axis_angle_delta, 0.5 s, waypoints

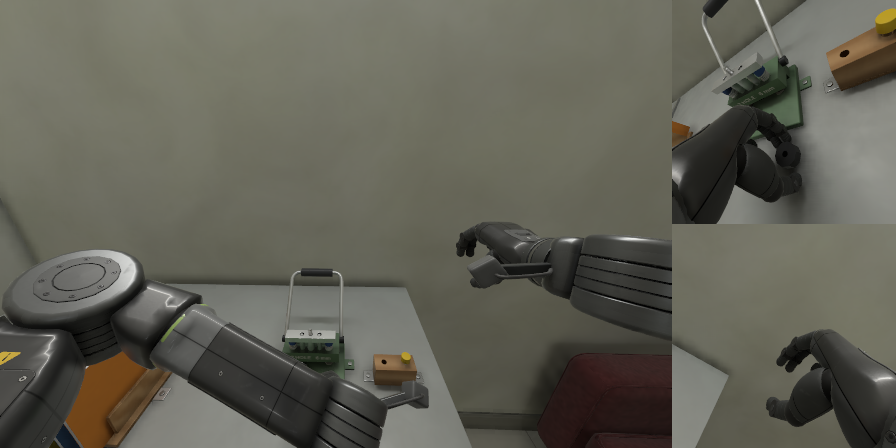R 541 -234 273, 56 -2 -83, 83 -2 56, 42, tips 15 18 124, 24 76 125, 6 75 125, -10 40 66, -21 39 60. L 427 16 18, -1 1 -100, -94 -33 0, 41, tips 15 -19 124, 23 -75 125, 6 -75 125, -10 -40 66, -21 -39 59. Base. Camera 186 0 488, 93 2 -36, 2 -100 -1

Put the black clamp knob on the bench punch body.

right position: 0.0 0.0 0.0; gripper: 4.2; thumb: 0.0 0.0 0.0; index: 0.0 0.0 0.0; middle: 0.0 0.0 0.0; ring: 0.0 0.0 0.0; little: 0.0 0.0 0.0
left position: 0.1 0.0 0.0; rotation: -0.45 -0.85 0.29 0.1; gripper: 2.1; thumb: 0.0 -1.0 0.0; index: 0.0 0.8 0.0; middle: 0.0 0.7 0.0; ring: 0.0 0.0 0.0; little: 0.0 0.0 0.0
